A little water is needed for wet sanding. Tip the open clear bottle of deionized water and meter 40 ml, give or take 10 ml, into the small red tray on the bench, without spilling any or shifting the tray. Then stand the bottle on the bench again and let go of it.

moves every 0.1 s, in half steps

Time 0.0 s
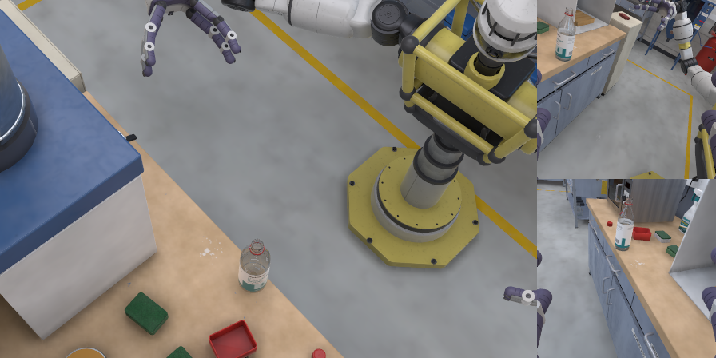C560 R471835528532525409408484464202t529383735i529616735m471616735r471384735e504901656 L669821392415524547538466586202t529617735i529383734m471383734r471617734e785907376

Rt500501500i500499500m500499500r500501500
R505502493t500512500i500488500m500488500r500512500
R512504483500502500500
R524510468502504499500t500510499i500489499m500489499r500511499
R535512453502506499500t500506499i500490499m500490499r500510499
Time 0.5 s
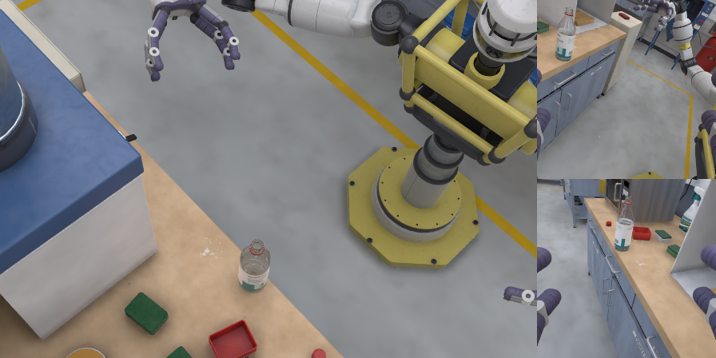C560 R474836523530526408407485465180t529396734i529603735m471603735r471398735e504902656 L669821392415524547538466586202t529617735i529383734m471383734r471617734e785907376

R545518439502508499500t500505500i500489500m500489500r500511500
R552522426501510497500t500506500i500488500m500488500r500512500
R558524419503510496500t500508500i500488500m500488500r500512500
R561524413503510496500t500508500i500488500m500488500r500512500e497504490
R561524413501510497500t500508500i500488500m500488500r500512500e495506482
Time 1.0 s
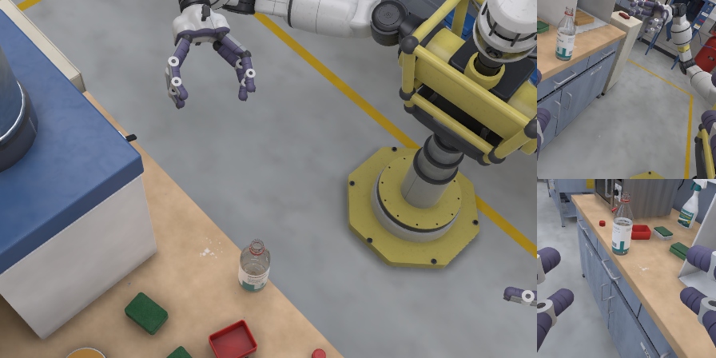C560 R488842502522529407404488474150t529408734i529584734m471584734r471416734e503904654 L669821392415524547538466586202t529617735i529383734m471383734r471617734e785907376

R562524415501512497500t500508500i500487500m500487500r500512500e494506474
R560528411501512497500t500509500i500488500m500488500r500512500e492506466
R560526411501512497500t500510500i500495500m500495500r500505500e491502464
R559526412503512496500t500510500i500496500m500496500r500504500
R557526413503512496500t500510500r500502500
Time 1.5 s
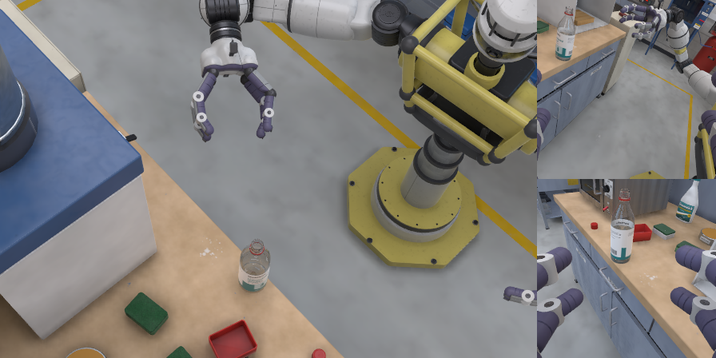C560 R503849479512531406402491485123t529423734i529572734m471572734r471428734e501904645 L668821392415524547538466586202t529617735i529383734m471383734r471617734e785907376

R558526410504514498500t500499500i500497500m500497500r500503500
R559528408504516498500t500504501i500488500m500488500r500512500
R555526409503516496500t500504500i500499500m500499500r500501500
R553526410503516496500t500509500i500492500m500492500r500508500
R550530405504518496500t500503500i500506500m500506500r500495500
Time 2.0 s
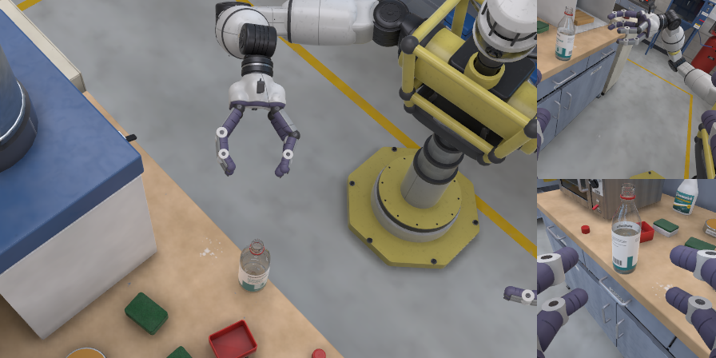C560 R516856456499535406400495499108t529431735i529565734m471565734r471435734e498903625 L668821392415524547538466586202t529617735i529383734m471383734r471617734e785907376

R550530403507522496500
R545530403507524496500r500494500
R538530407506526495500e510480383
R527528417506526495500e515478392
R517522431507524496500e516480407
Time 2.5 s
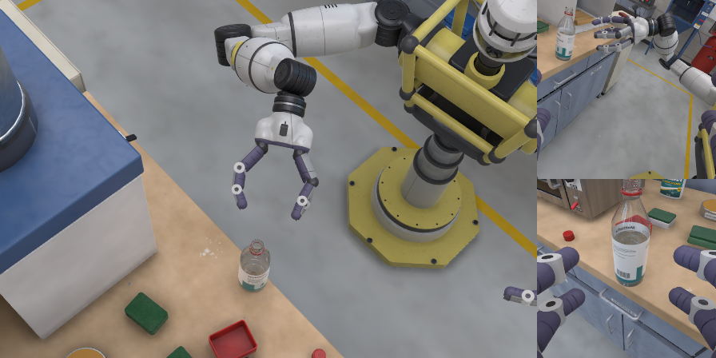C560 R525864432481541411402499520114t529430735i529570734m471570734r471430734e500899596 L668821392415524547538466586202t529617735i529383734m471383734r471617734e785907376

R507516452505520497500e514484430
R499510471504514498500
R495506487502508499500
hold
hold
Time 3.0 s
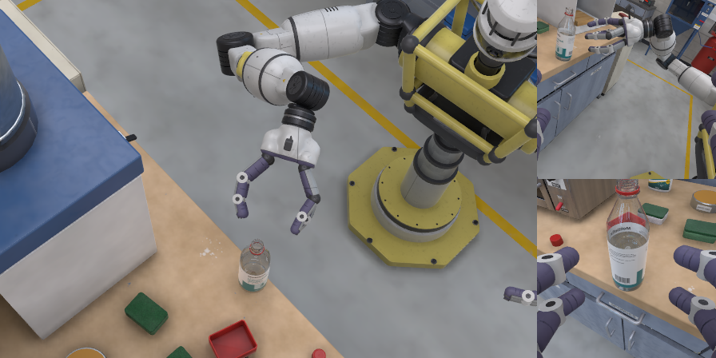C560 R525866427474544414404500529114t529430735i529570734m471570734r471430734e502897585 L669821392415524547538466586202t529617735i529383734m471383734r471617734e785907376

R500502500498500501500t500501500i500499500m500499500r500501500
R496510493490500503500t500512500i500488500m500488500r500512500
R495518485482500505500
R489532474477500507500t500504500i500496500m500496500r500504500
R486538460475500508500t500506499i500491499m500491499r500509499
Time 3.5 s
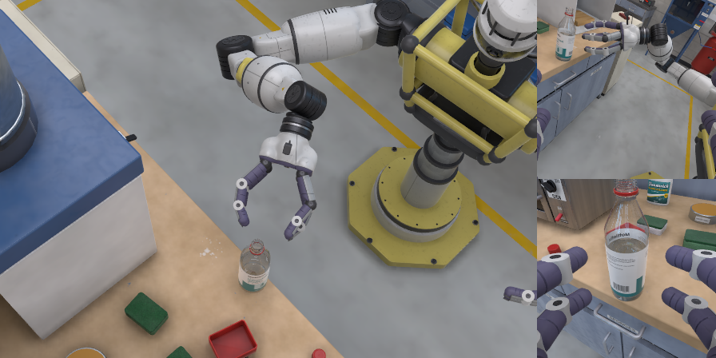C560 R524869424473534410404500529094t529440735i529560734m471560734r471440735e502904587 L669821392415524547538466586202t529617735i529383734m471383734r471617734e785907376

R482544446471500508500t500503500i500496500m500497500r500503500
R480546438466500508500t500508499i500490499m500490499r500510499e518596504
R480542438469500509500t500500501i500500501m500500501r500500501
R483534444475498508500t500499500
R485522452483498506500
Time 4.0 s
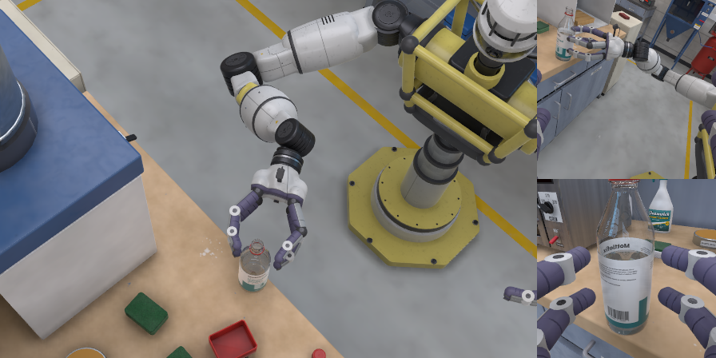C560 R519878409472511405404500529085t529444735i529555735m471555735r471445735e506925586 L668821392415524547538466586202t529617735i529383734m471383734r471617734e785907376

R488514463
R493506472
R494504479e505502484
R495502487e502500490
Re501500497
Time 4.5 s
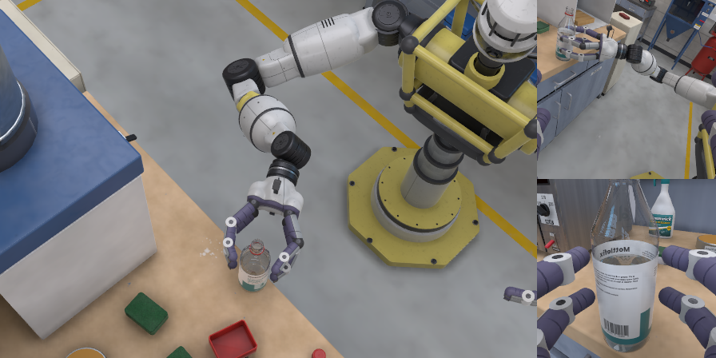C560 R516880401472507404404500528087t529443735i529556735m471556735r471444735e509928582 L669821392415524547538466586202t529617735i529383734m471383734r471617734e785907376

hold
hold
R500502500t500505500i500495500m500495500r500505500
hold
Rt500505500i500495500m500495500r500506500
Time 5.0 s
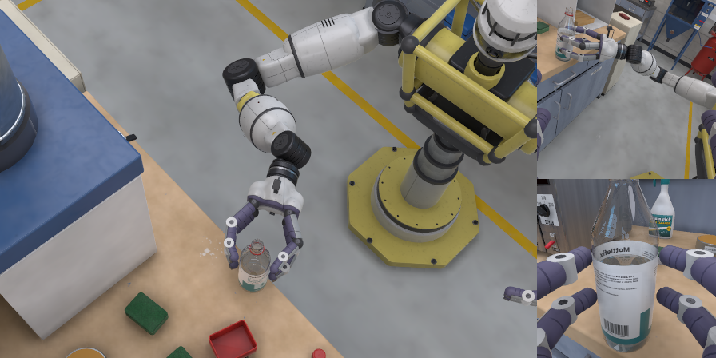C560 R516880402472507404404500528079t529448735i529552735m471552735r471448735e509928582 L669821392415524547538466586202t529617735i529383734m471383734r471617734e785907376

Rt500505500i500494500m500494500r500506500
Rt500505500i500494500m500494500r500506500
Rt500505500i500494500m500494500r500506500
Rt500500499i500499500m500494500r500500499
Rt500503499i500494498m500495498r500506498
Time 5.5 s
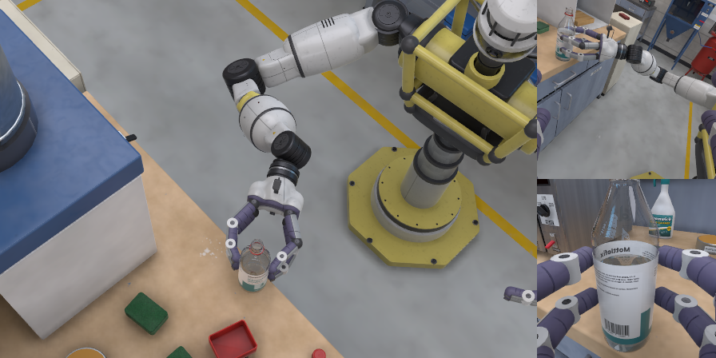C560 R517880402472507404404500528071t529452735i529548735m471547735r471451735e509928582 L669821392415524547538466586202t529617735i529383734m471383734r471617734e785907376

Rt500509498i500487497m500488497r500513497
Rt500514497i500481495m500482495r500521495
Rt500514497i500481495m500481495r500522495
Ri500481495
Rr500519496
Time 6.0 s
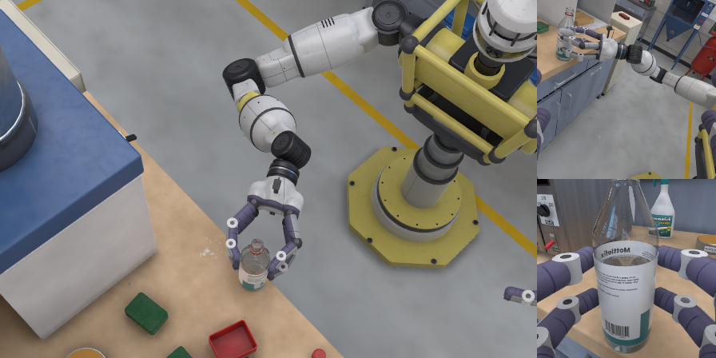C560 R516880402472507404404500528066t529454734i529546734m471545734r471454734e509928582 L669821392415524547538466586202t529617735i529383734m471383734r471617734e785907376

hold
Ri500481496
hold
R500492500
R500482500
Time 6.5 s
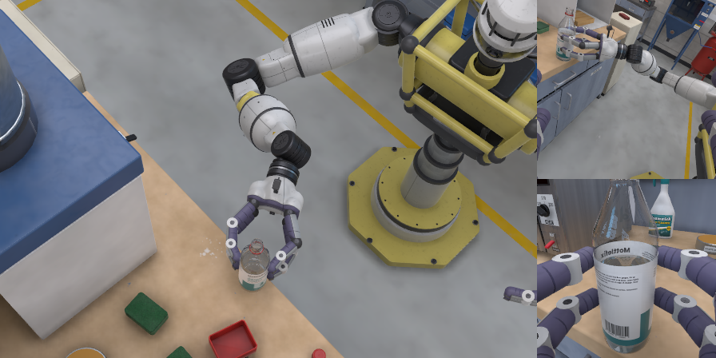C560 R516880402472507404404500528066t529454734i529545734m471545734r471454734e509928582 L669821392415524547538466586202t529617735i529383734m471383734r471617734e785907376

R498468496504500503500
R495460491510500506500e487442484
R492462484516500510500e486422478
R489472479522500512500
R483480475527500513500
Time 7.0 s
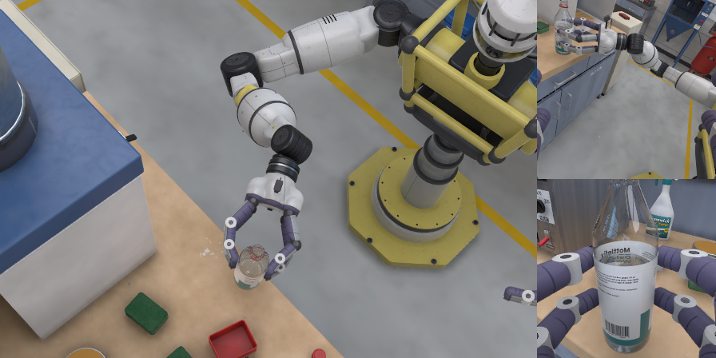C560 R514873398471517406405489528065t529454734i529545734m471545734r471454734e506915577 L669821392415524547538466586202t529617735i529383734m471383734r471617734e785907376

R479486472532500515500
R473490473533500517500
R467492474534500519500e508414462
R464500478533500517500e511418463
R461500480533500517500
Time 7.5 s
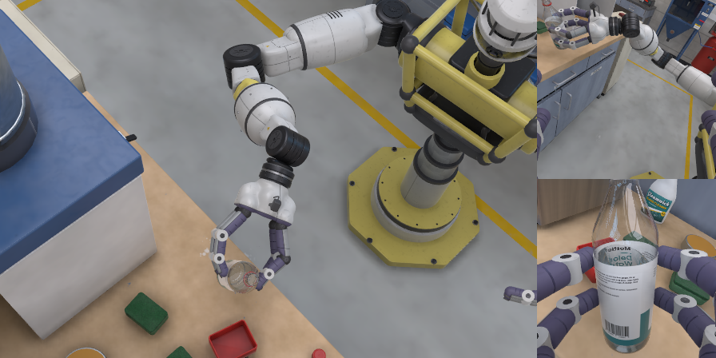C560 R507872392467537413408469522065t529454734i529545734m471545734r471454734e508893567 L668821392415524547538466586202t529617735i529383734m471383734r471617734e785907376

R456506484533502517500
R455508487531502518500
R456510493531502518500
R457514495532502520500
R461516498532502520500e527450464
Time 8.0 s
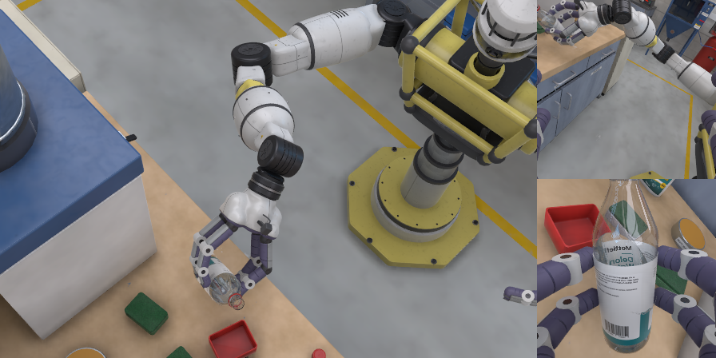C560 R494877389458557429415448508065t529454734i529545734m471545734r471454734e513878557 L668821392415524547538466586202t529617735i529383734m471383734r471617734e785907376

R462520501534502519500e529448460
R470518506531502518500
R475526508531502518500
R483520506529502517500
R495512507526502516500
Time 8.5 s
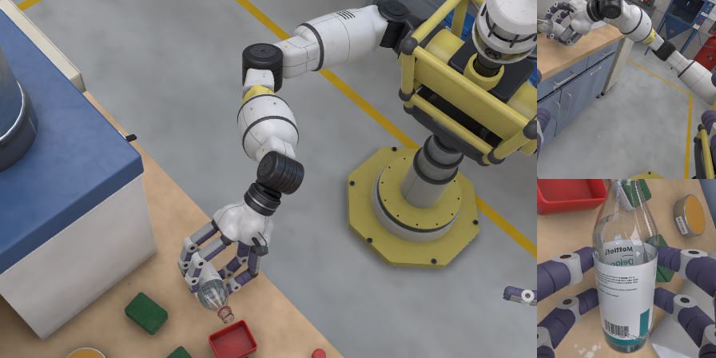C560 R486883391449568446424436492065t529454734i529545734m471545734r471454734e520868547 L669821392415524547538466586202t529617735i529383734m471383734r471617734e784907376

R497514504522502513500
R498516501519502511500
R499510503513502507500
R504504503509502504500t500513497i500480495m500481495r500521495
R501500502
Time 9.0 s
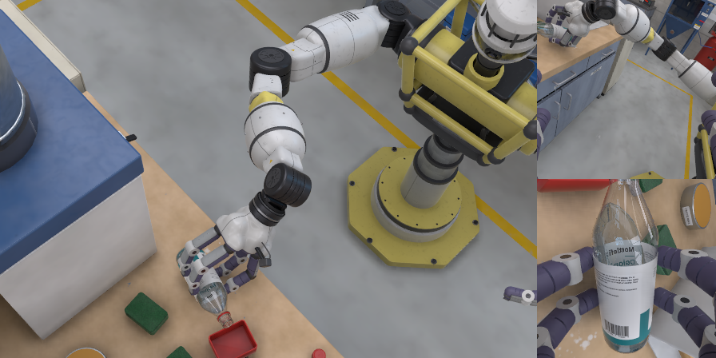C560 R486886392444570456428433484065t529454734i529545734m471545734r471454734e526865541 L668821392415524547538466586202t529617735i529383734m471383734r471617734e784907376

hold
R500498500501500502500
hold
hold
R503496501
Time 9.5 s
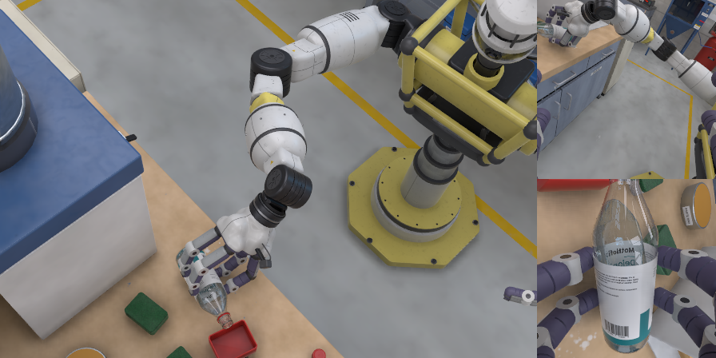C560 R486887392444570456428432484065t529454734i529545734m471545734r471454734e526865540 L669821392415524547538466586202t529617735i529383734m471383734r471617734e784907376

hold
hold
hold
hold
hold
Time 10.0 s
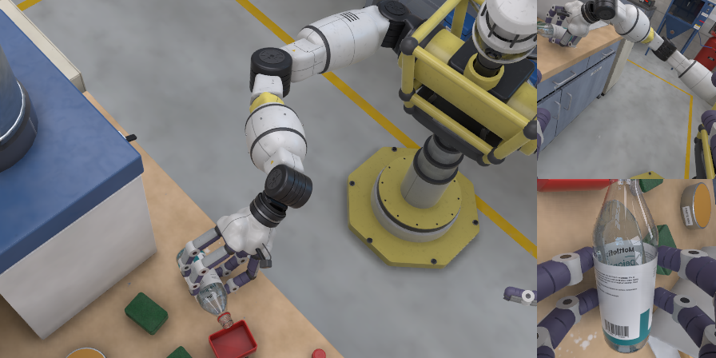C560 R486886392444570456428432484065t529454734i529545734m471545734r471454734e526865540 L669821392415524547538466586202t529617735i529383734m471383734r471617734e784907376

hold
hold
hold
hold
R501498502
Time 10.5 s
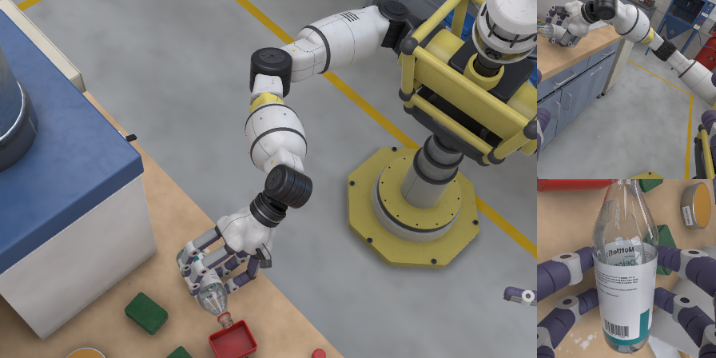C560 R486886392444570456428432484065t529454734i529545734m471545734r471454734e526865540 L669821392415524547538466586202t529617735i529383734m471383734r471617734e784907376

R500500500504500503500
R500502500507500505500
R502504499510500506500
R501506502512500505500
R501506502513500507500e517488485
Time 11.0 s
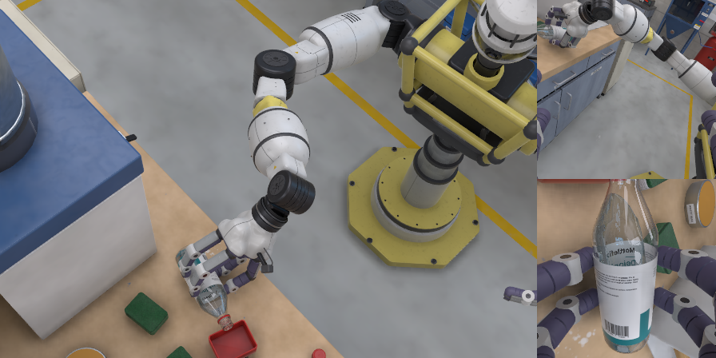C560 R485888392441571461431431478065t529454734i529545734m471545734r471454734e528864538 L668821392415524547538466586202t529617735i529383734m471383734r471617734e784907376

R502506499513500507500
R504502498513500507500
R503502501513500507500
R500496500510502506500
R503488501506502504500
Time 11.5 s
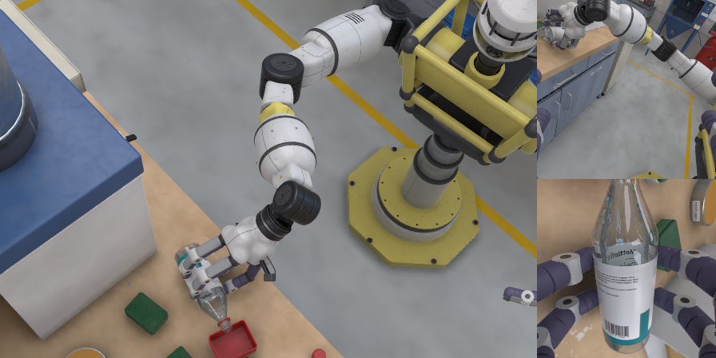C560 R485889392437571468435430472065t529454734i529545734m471545734r471454734e533862533 L668821392415524547538466586202t529617735i529383734m471383734r471617734e785907376

R503488501504500503500
hold
hold
hold
hold
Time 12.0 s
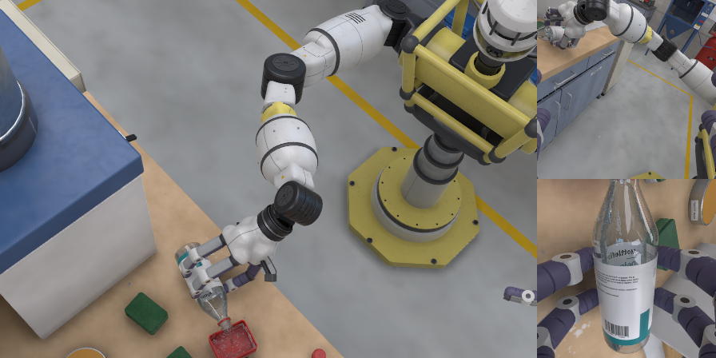C560 R486888393437571469435430471065t529454734i529545734m471545734r471454734e534861532 L669821392415524547538466586202t529617735i529383734m471383734r471617734e785907376

hold
hold
hold
hold
R500500500497500499500
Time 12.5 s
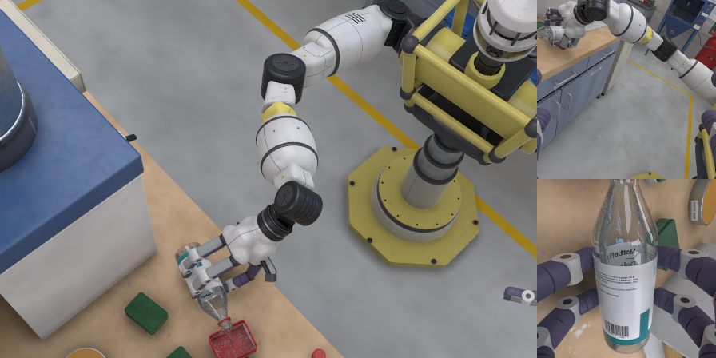C560 R486888392437571469435430471065t529454734i529545734m471545734r471454734e534861532 L669821392415524547538466586202t529617735i529383734m471383734r471617734e785907376

R501502502494500496500
R499500503490500494500
R499494503485500492500
R499486503478500488500e465510538
R501480502475500486500e462514544
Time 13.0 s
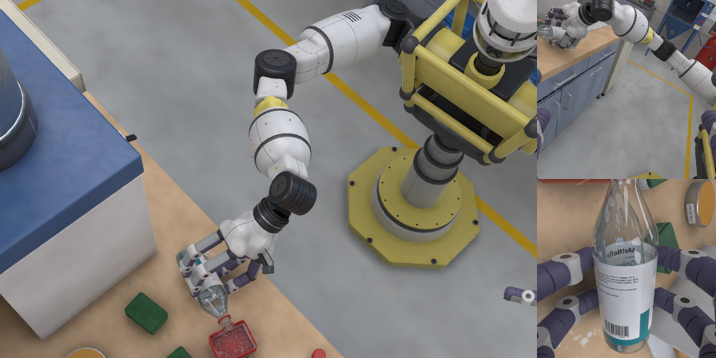C560 R486888392442570460430431481065t529454734i529545734m471545734r471454734e529863538 L669821392415524547538466586202t529617735i529383734m471383734r471617734e785907376

R500474500472500485500e462518544
R503468496469498482500e461520547
R507472496469498482500e464522548
R510476493469498482500
R521472494467498483500
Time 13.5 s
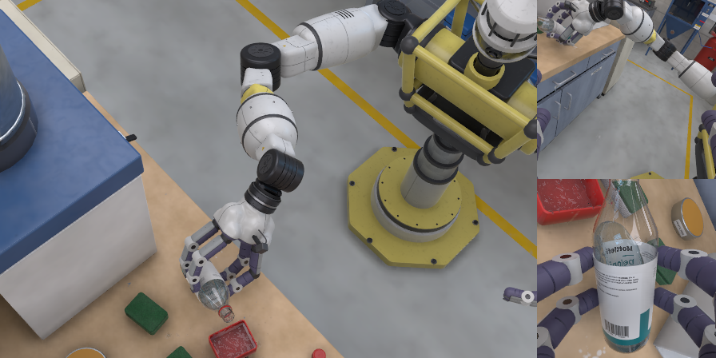C560 R488881390452564440420440499065t529454734i529545734m471545734r471454734e519869549 L668821392415524547538466586202t529617735i529383734m471383734r471617734e785907376

R530470498467498483500
R536476500470498484500
R538480501470500484500
R542480503470500484500
R544484507469498482500e476546541
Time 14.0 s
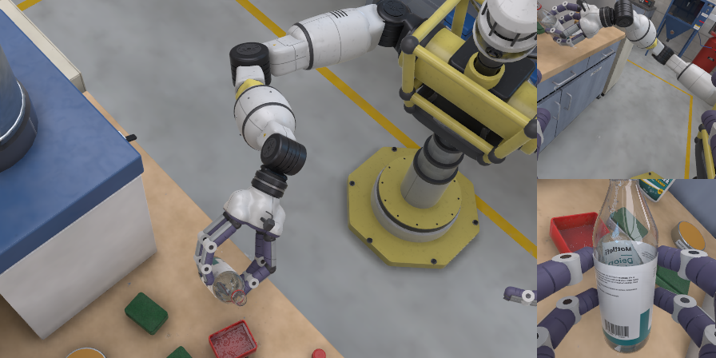C560 R498875389461551423412455515065t529454734i529545734m471545734r471454734e512880558 L669821392415524547538466586202t529617735i529383734m471383734r471617734e785907376

R544486511469498482500e475546544
R544486516467498483500
R544496520470498484500
R538496521470498484500
R535496525470498484500
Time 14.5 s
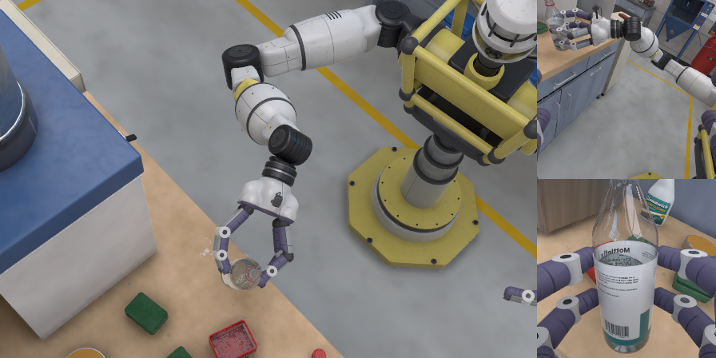C560 R509872393467534412407473525065t529454734i529545734m471545734r471454734e507895569 L669821392415524547538466586202t529617735i529383734m471383734r471617734e784908376

R531502525470498484500
R523508524472498485500e494570541
R519508524473498487500e498568537
R514510524477500489500e501568533
R513520521479500490500e504568529
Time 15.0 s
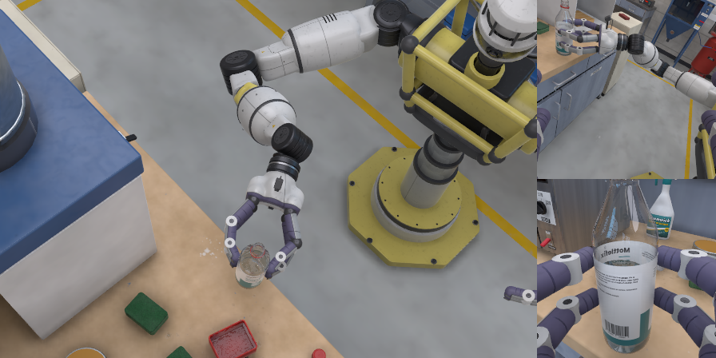C560 R515872399471515406404492528065t529454734i529545734m471545734r471454734e506914578 L669821392415524547538466586202t529617735i529383734m471383734r471617734e785907376

R507526514482500491500
R505528511487500496500
R503530505495500498500
R503522501497500499500
R500508500
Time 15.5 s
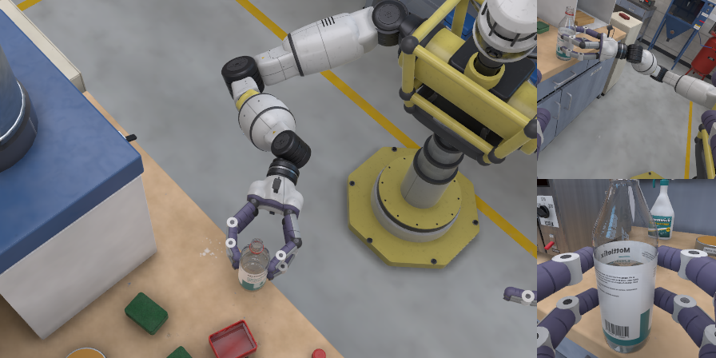C560 R516879402472507404404500528065t529454734i529545734m471545734r471454734e508926582 L668821392415524547538466586202t529617735i529383734m471383734r471617734e785907376

hold
hold
hold
R500500500i500481496m500482496r500520496
Rt500501500i500494499m500494499r500507499
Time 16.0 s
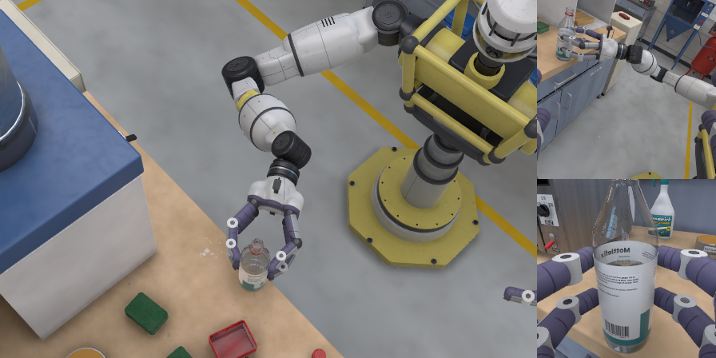C560 R516880402471507404404500529065t529454734i529545734m471545734r471454734e508926582 L669821392415524547538466586202t529617735i529383734m471383734r471617734e785907376

Rt500480501i500518501m500519501r500482501
Rt500472501i500535500m500536500r500466500
R500500500t500466500i500538500m500539500r500463500
Rt500480499i500524499m500523499r500477499
Ri500508499r500492499
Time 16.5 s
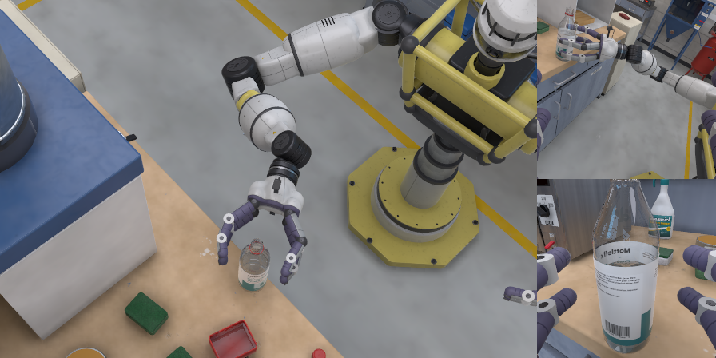C560 R516880402471507404404500529139t529418734i529583735m471583735r471417735e508926582 L669821392415524547538466586202t529617735i529383734m471383734r471617734e785907376

Rt500498500i500501500
hold
hold
hold
hold
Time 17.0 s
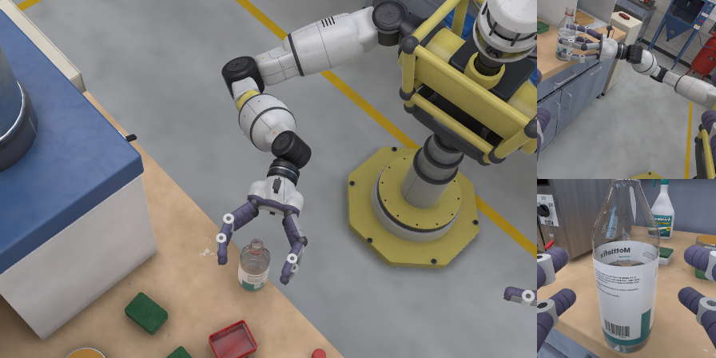C560 R516880402471507404404500529140t529417735i529583735m471583734r471417734e508926582 L669821392415524547538466586202t529617735i529383734m471383734r471617734e785907376

hold
hold
hold
R502498508
R504498516
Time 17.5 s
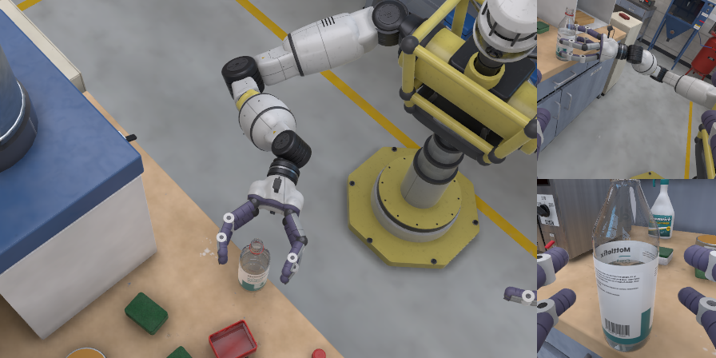C560 R517880403471507404404500529140t529417735i529583735m471583734r471417734e508926583 L669821392415524547538466586202t529617735i529383734m471383734r471617734e785907376

R508494529e492494524
R514490540502500499500e487488531
R518480554506500499500e482472536
R520476562513498495500
R521462568521498494500
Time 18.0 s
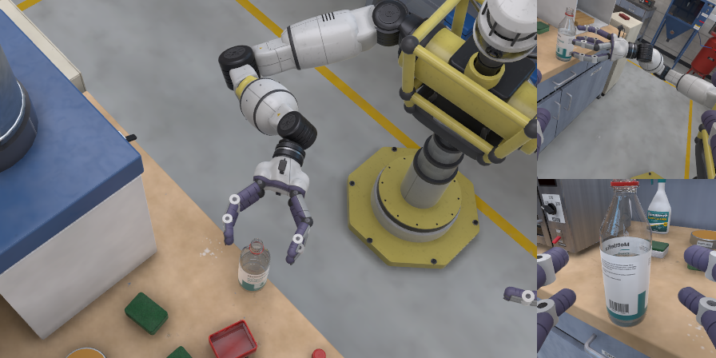C560 R521876416472512405404500529140t529417735i529583735m471583734r471417734e504922591 L669821392415524547538466586202t529617735i529383734m471383734r471617734e785907376

R521456568529500492500
R519452564533500490500e479396506
R519450560531500491500e486398498
R515456551528500493500e491416496
R513462538521500494500e495436494
